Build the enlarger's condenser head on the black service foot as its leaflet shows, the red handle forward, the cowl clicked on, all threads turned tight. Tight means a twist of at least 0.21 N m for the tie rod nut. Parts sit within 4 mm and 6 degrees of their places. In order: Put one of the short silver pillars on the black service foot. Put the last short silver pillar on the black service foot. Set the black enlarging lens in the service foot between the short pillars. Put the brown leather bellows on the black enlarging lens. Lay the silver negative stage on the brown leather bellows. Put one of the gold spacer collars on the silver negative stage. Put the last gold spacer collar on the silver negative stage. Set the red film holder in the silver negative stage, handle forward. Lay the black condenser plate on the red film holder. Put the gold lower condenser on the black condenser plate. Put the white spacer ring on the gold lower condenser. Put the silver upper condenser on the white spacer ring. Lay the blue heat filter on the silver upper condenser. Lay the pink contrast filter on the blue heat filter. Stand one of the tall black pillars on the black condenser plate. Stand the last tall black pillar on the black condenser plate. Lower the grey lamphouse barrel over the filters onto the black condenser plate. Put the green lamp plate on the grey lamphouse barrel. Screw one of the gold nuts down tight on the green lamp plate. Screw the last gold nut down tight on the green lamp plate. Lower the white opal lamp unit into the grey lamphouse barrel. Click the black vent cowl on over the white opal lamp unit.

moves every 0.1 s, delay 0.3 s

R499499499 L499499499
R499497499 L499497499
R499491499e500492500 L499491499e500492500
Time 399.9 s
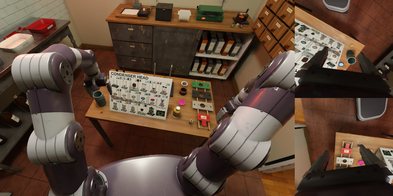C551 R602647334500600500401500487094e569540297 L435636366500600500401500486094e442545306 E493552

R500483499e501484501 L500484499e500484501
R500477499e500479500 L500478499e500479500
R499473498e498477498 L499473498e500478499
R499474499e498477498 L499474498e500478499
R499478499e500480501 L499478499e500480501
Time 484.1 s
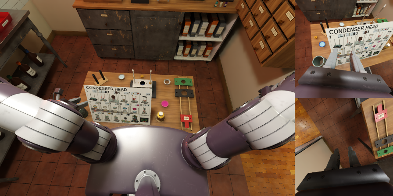C562 R643656324500600500405500531029e596559294 L407662327528572564591500459040e407556283 E503563

L474540490499496501500
L477543491499496501500
L480545493500495501500
L484547494500495501500
L488547495499496501500
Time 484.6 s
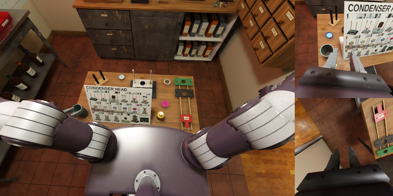C562 R643656324500600500405500531029e596559294 L392680322525572565593500464040e395572280 E503563

L492546497499496501500
L495544498499496501500
L497536499500497501500
L499526499500498501500
L500513499
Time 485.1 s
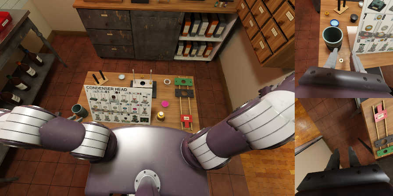C562 R644656324500600500405500531029e596559294 L385708319520571567596499472040e386601278 E503563

L500503500
hold
hold
hold
hold
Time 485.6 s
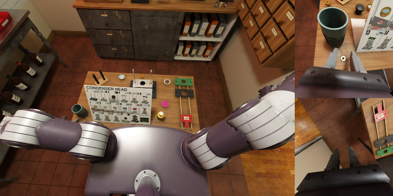C562 R643656324500600500405500531029e596559294 L384718319519572567596500474040e386608278 E503563

L499500500
hold
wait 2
L502510498
L504520497
L503522498500499500500
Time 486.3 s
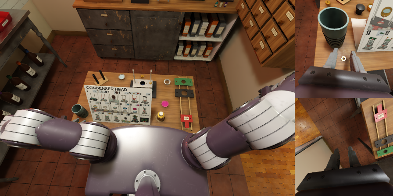C562 R643656324500600500405500531029e596559294 L384718319518572567596500474040e386608278 E503563

L501519499
L501511499
hold
hold
L500499500500500500460
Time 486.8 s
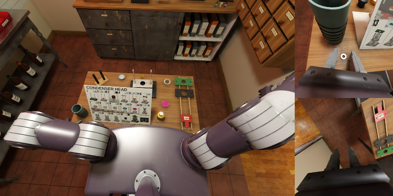C562 R644656324500600500405500531029e596559294 L385728319518572567597500474040e387617277 E503563

L500500500
hold
hold
L500498500
L500487500
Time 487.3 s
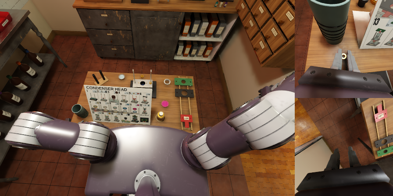C562 R643656324500600500405500531029e596559294 L385728319518572567597500474016e387618277 E503563

L500474499
L501462499
L501454500
L501449500
L501448500
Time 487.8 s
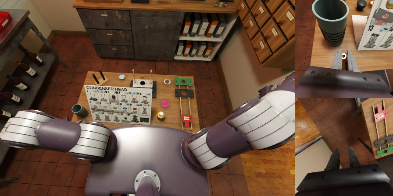C562 R644656324500600500405500531029e596559294 L385718318517572567597500475016e387608277 E503563

L500447500
L501448501
L504448503500503499500
L507448506500505499500
L513450510501507499500
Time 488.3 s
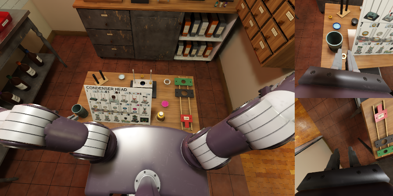C562 R643656324500600500405500531029e596559294 L385690318517572567597500475016e391580277 E503563

L519454514501509499500
L526460520501511499500
L531467525501511499500
L535475529500511499500
L538482532500512499500
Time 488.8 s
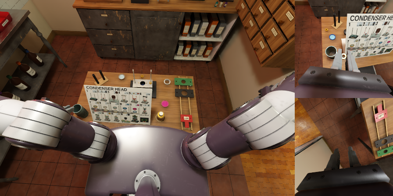C562 R643656324500600500405500531029e596559294 L394664325526572564593500462016e403558281 E503563

L540489533501512499500
L540494533501511499500
L540495532501511500500
L541495532501512500500
L541496532501512499500
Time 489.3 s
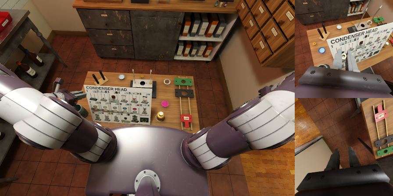C562 R643656324500600500405500531029e596559294 L412656341538573558584500445016e413551290 E503563

L540496532501512499500
L540496533501511499500
L540496533501511499500
L540496532501511499500
L540496532501511500500
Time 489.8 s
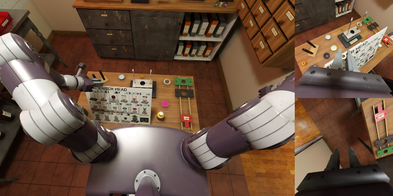C562 R643656324500600500405500531029e596559294 L434654359549573548570500428016e424551304 E503563

L539497532501510500500
L539499532501510499500
L538502531501510499500
L535506529501508499500
L526511522501506499500
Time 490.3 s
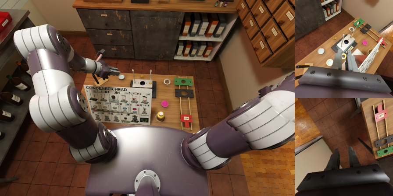C562 R643656324500600500405500531029e596559293 L456653377558573537554500416016e434554317 E503563

L516514513501504500500
L506509505501502500500
hold
hold
hold
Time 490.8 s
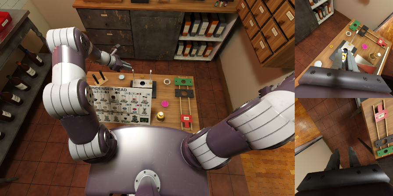C562 R643656324500600500405500531029e596559293 L471659389563572529542500409016e442563328 E503563

hold
hold
L507501503
L513502506499500499500
L512503505
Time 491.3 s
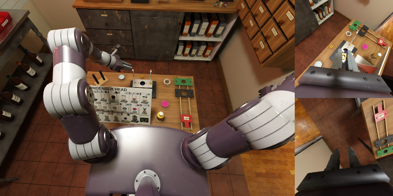C562 R643656324500600500405500531029e596559293 L471659389563572530542500409016e442564329 E503563

L508502503
L504503502
L501504501
L499505499
L499506499
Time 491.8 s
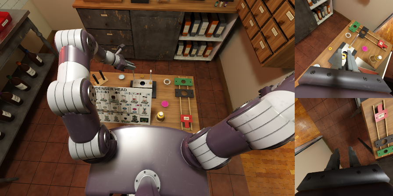C562 R643656324500600500405500531029e596559293 L476661392563572529542499409016e445566331 E503563

L499506499
L499506499
hold
hold
L499499499
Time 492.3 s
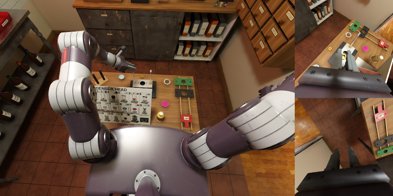C562 R643656324500600500405500531029e596559293 L476665392564572529542499409016e445569332 E503563

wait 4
L498499498
hold
hold
hold
L499512499
L499527499
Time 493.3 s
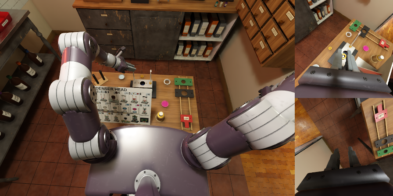C562 R643656324500600500405500531029e596559293 L476665392563572529542499409016e444569332 E503563

L499535500
L499537500
L499538499
L498538499
L498538499
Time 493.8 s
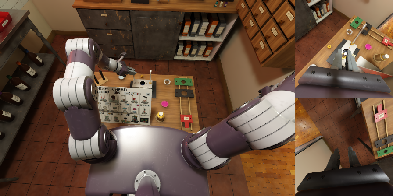C562 R643656324500600500405500531029e596559293 L476677392564572528542499409016e444577336 E503563

L499536499
L499528499
L499520499
L499513499
L499508499
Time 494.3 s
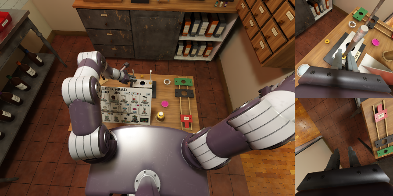C562 R643656324500600500405500531029e596559293 L476698392564572528542499409016e443595340 E503563

hold
hold
hold
L499499499500500500513
hold
hold
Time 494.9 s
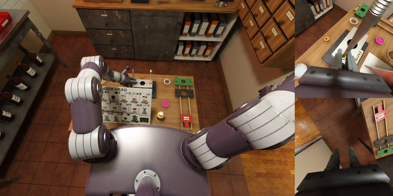C562 R643656324500600500405500531029e596559293 L476704392563572529542499409016e443602341 E503563

hold
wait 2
L491489495
L481477490500501500500
L475468487500507501500
L473464484499514502500
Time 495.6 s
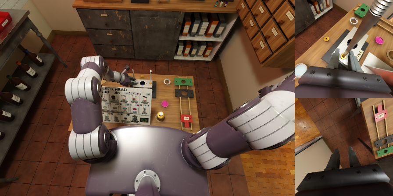C562 R643656324500600500405500531029e596559293 L474702391563572529542499409029e442600340 E503563

L476464484498521506500
L481466486497525511500
L485468489497525516500
L487470491499524519500
L489471493500523520500
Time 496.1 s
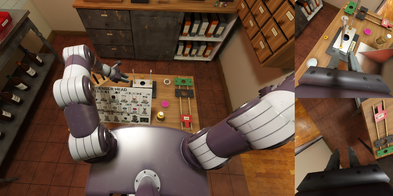C562 R643656324500600500405500531029e596559293 L463685385563576513520501402029e436586338 E503563

L491472496502522521500
L494474497504521522500
L497475498505521522500
L504476498507522520500
L512479497508523518500
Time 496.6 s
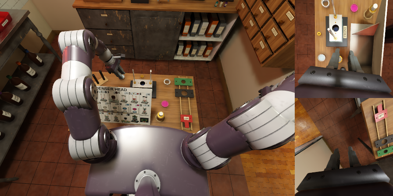C562 R643656324500600500405500531029e596559293 L457670381532594493477501403029e443570335 E503563

L522487494506525512500
L530494492504528506500
L532500492502529502500
L532505491500530500500
L532508492499530499500
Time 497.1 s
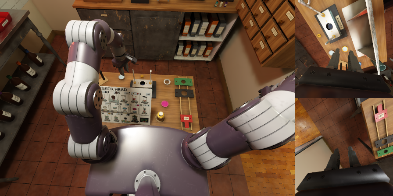C562 R643656324500600500405500531029e595559293 L466660379500600500433500426029e460557327 E503563

L531509492500529499500
L530510491500529499500
L530511491500529500500
L530512492500530500500
L529511492500530499500
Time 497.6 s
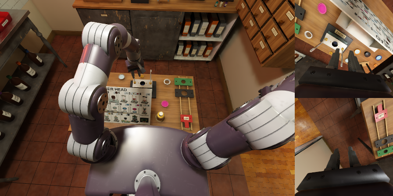C562 R643656324500600500405500531029e595559293 L484665375499600500403499474029e470559326 E503563

L529511491500529499500
L528511491500529499500
L528512490500529499500
L528511490500529499500
L527512488500529500500
